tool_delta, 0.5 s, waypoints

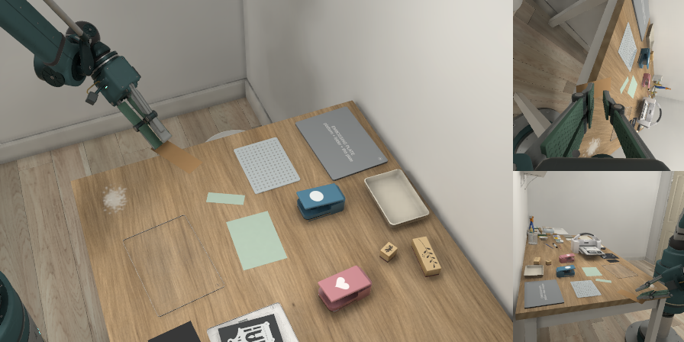R -278 1147 1152, 59 63 -50, 48 -77 -41, 20. Camera 1952, -2 75 66, 100 3 0

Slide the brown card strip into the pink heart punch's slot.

R500485480497501499540
